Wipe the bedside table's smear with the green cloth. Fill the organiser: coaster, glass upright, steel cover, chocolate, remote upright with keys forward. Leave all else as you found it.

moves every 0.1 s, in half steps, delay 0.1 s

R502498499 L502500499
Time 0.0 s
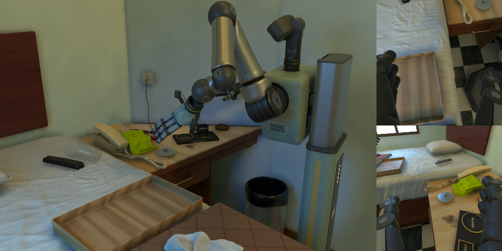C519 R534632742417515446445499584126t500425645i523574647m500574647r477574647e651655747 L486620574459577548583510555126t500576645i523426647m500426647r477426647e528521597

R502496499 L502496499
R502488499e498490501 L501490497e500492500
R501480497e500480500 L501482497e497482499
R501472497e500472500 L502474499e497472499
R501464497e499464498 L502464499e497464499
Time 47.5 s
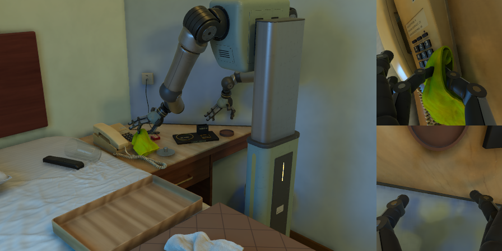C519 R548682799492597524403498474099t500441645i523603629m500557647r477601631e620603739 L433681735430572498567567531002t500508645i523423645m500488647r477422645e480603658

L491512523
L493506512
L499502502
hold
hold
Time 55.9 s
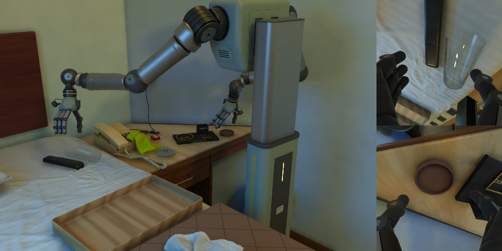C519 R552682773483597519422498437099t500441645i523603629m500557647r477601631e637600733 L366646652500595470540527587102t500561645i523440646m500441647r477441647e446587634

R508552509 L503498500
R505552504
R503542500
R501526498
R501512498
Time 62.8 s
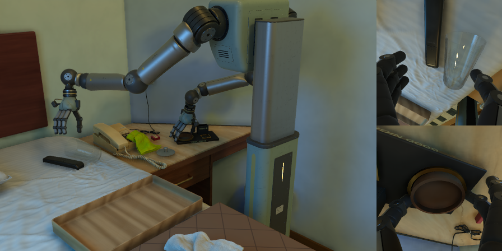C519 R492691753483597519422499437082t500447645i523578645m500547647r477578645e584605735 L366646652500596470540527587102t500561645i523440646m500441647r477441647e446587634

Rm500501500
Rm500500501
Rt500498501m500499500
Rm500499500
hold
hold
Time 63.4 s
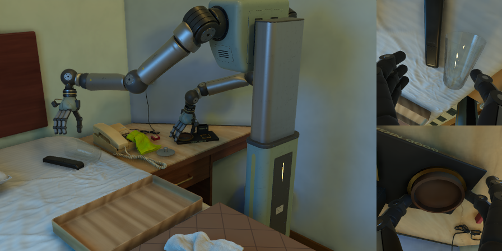C519 R492691753483597519422499437083t500447645i523578645m500547647r477578645e584605735 L366646652500596470540527587102t500561645i523440646m500441647r477441647e446587634

R506476499t500498500
R513452500500496500500
R537440497500482500500i500504498m500501500r500504498
R562444496500470500500t500497500i500514492m500505500r500513492
R582450496498462499500t500496500i500515491m500507500r500516491
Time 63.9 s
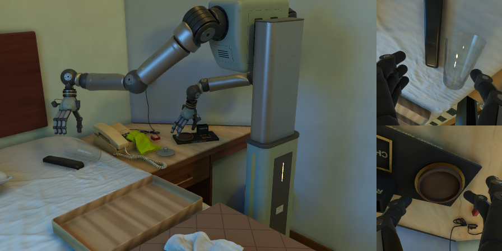C519 R497681753481597518428499431085t500445646i523580644m500548647r477580644e593606735 L365646652500596470540527587102t500561645i523440646m500441647r477441647e446587634

R594456495498458499500i500515491r500516490
R599466494498454499500i500513491r500513491
R601476495501452498500t500500499i500509493r500509493
R602480496500452500500t500501499i500505495
R602480493500452500500t500503499i500503497
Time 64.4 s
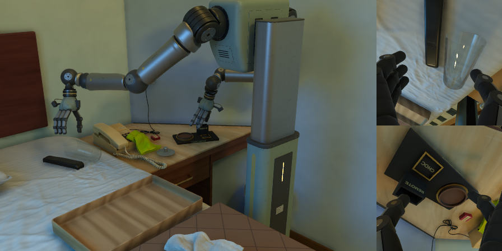C519 R522671752476597509462500408095t500441645i523600632m500554647r477601631e617603740 L366646652500596470540527587102t500561645i523440646m500441647r477441647e446587634

R598480493500454503500i500504496r500501499
R592482493500458503500i500504496
R571486495500468503500
R551490495500476500500r500501499
R527494497500486500500
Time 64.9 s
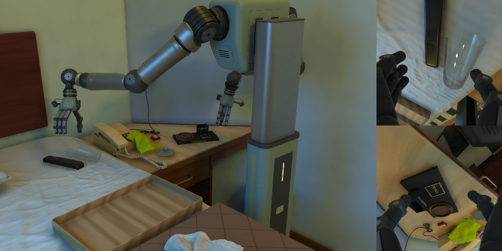C519 R544667750473596501498500400092t500444645i523599632m500554647r477601630e639592743 L366646652500596470540527587102t500561645i523440646m500441647r477441647e446587634

hold
Rr500502498
Ri500504496
hold
hold
L503498500
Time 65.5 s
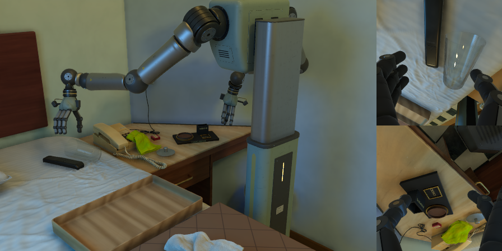C519 R546667750473596500502500400092t500444645i523598633m500554647r477601631e640591743 L366646652500596470540527587102t500561645i523440646m500441647r477441647e446587634

Ri500504496 L504502505502502501500
L507510515505506504500e514516498
L512518524508508506500e526530492
R503498500 L515520526513510510500e534538491
Ri500504496 L519522529516510512500e544542488
L519520524518508513500e550546482
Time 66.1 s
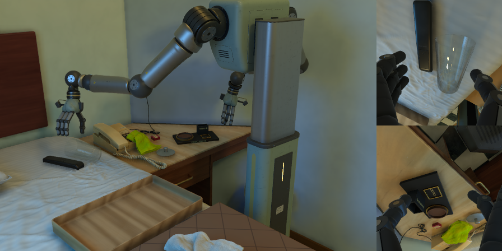C519 R546667750473596500502500400092t500444645i523598633m500554647r477601631e640591743 L368650657493597477544523586102t500561645i523440646m500441647r477441647e454595632

L520514513518504516500e555546479
L522510501520502517500e558546476
Ri500504496 L522504491518502516500
L522500484515500516500
L519498481512498514500
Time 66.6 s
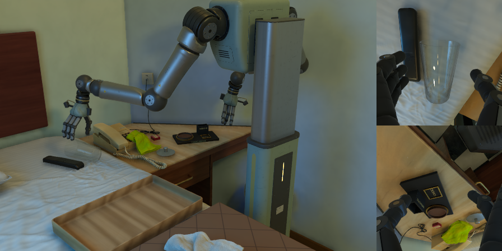C519 R546666750473596500502500400092t500444645i523598633m500554647r477601631e640591743 L373653659478597493544516588102t500561645i523440646m500441647r477441647e469607625

L515496483508498509500
Ri500504496 L507496490e510506490
Le499498492
L501500496500500500500
hold
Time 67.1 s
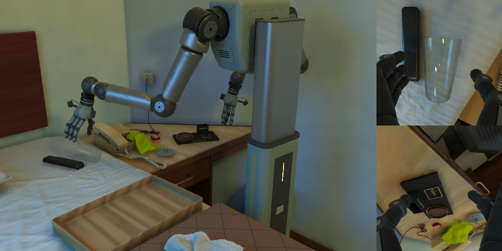C519 R546667750473596500502500400092t500444645i523597634m500554647r477601631e640592744 L375653656472596498542514590102t500561645i523440646m500441647r477441647e473609623

hold
Ri500504497 L504518495
L506538492
L504550491
Ri500504496 L503550492
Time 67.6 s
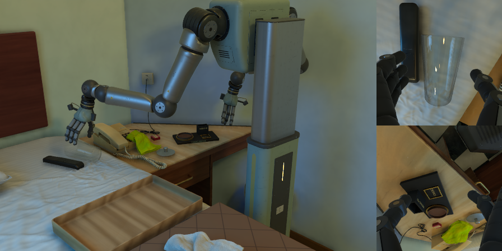C519 R546666750473596500502500400092t500444645i523599632m500554647r477601631e640592744 L375659655473596498542514590102t500561645i523440646m500441647r477441647e474610622

L502546494
Ri500504497 L502540497
L501532498
L503520500
Ri500501499 L503508500
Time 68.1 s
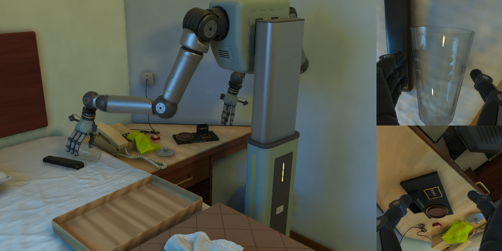C519 R546666750473596500502500400092t500444645i523602630m500554647r477601631e640592744 L375670654473596498542514590102t500561645i523440646m500441647r477441647e475610621

hold
hold
L501498498
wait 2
Lt500496500i500504500m500503500r500503500
Lt500495500i500505500m500505500r500505500
Li500505500m500505500
Lt500497500i500506500m500505500r500505500
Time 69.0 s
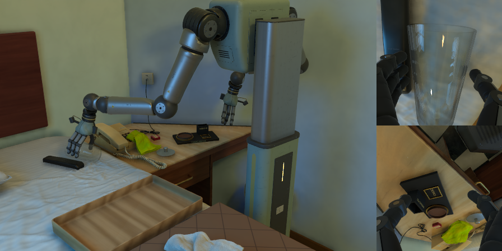C519 R546666750473596500502500400092t500444645i523602629m500554647r477601631e640592744 L375671654472596498542514590096t500558645i523444646m500444647r477444647e475610621

Lt500498500i500506500m500505500r500505500
Lt500498500i500506500m500505500r500505500
Lt500497500i500506500m500505500r500505500
Lt500496500i500506500m500505500r500505500
Lt500496500i500506500m500505500r500505500
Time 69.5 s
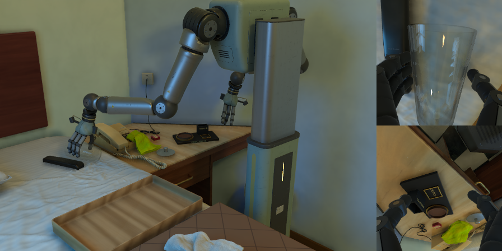C519 R546666750473596500502500400092t500444645i523602629m500554647r477601631e640592744 L375671654472596498542514590086t500555645i523451646m500451646r477451647e475610621

Lt500496500i500505500m500505500r500505500
Lt500496500i500505500m500505500r500505500
Lt500500499i500501500m500505500r500505500
Lm500505500r500505500
Lm500501500r500505500
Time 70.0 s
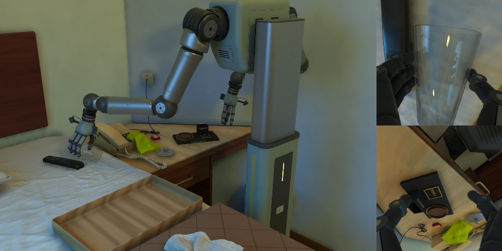C519 R546666750473596500502500400092t500444645i523602629m500554647r477601631e640592744 L375671654472596498542514590078t500553645i523455646m500457646r477457647e475610621

Lm500499500r500505500
Lt500493501i500502500m500501500r500501500
Lt500487501i500504500m500504500r500502500
Lt500482500i500507500m500507500r500505500
Lt500483500i500508500m500508500r500508500
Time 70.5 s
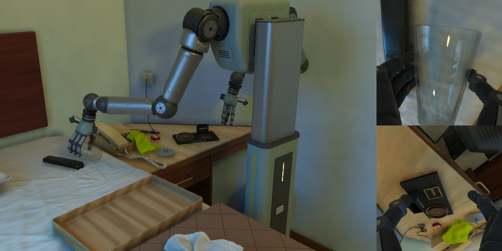C519 R546667750473596500502500400092t500444645i523602629m500554647r477601631e640592744 L375671654472596498542514590076t500551645i523456646m500457647r477459647e475610621

Li500509500m500509499r500509499
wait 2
Le492494491
Le486492482
Le483492480
Le481490481
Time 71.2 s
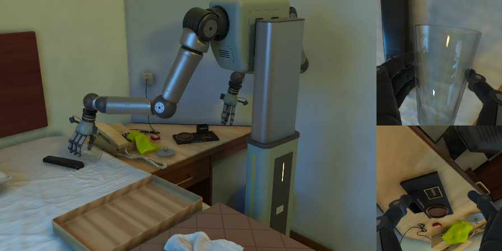C519 R546667750473596500502500400092t500444645i523602629m500554647r477601631e640592743 L375671654472596498542514590075t500551645i523456647m500458646r477459647e473609618

Le479488482
Le476486482
Le475486484
L503478500
L504456501
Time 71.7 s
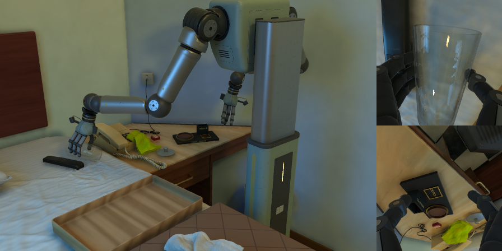C519 R546667750473596500502500400092t500444645i523602629m500554647r477601631e640591743 L375670654472596498542514590075t500551645i523456647m500458646r477459647e468606614

L505440504
L510434507503502500500
L526436522509510502500
L547444537516516502500e545522553
L566462552522520504500
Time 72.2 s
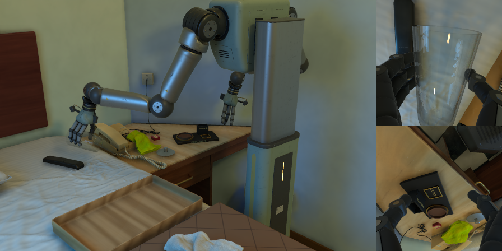C519 R546666750473596500502500400092t500444645i523602629m500554647r477601631e640591744 L379656658471596504546510588075t500551645i523456647m500458646r477459647e476610623

L578478560528522506500
L582488563530522507500
L583490566530522507500e580508559
L583494566530524507500e574502557
L582496563530524507500e567500547
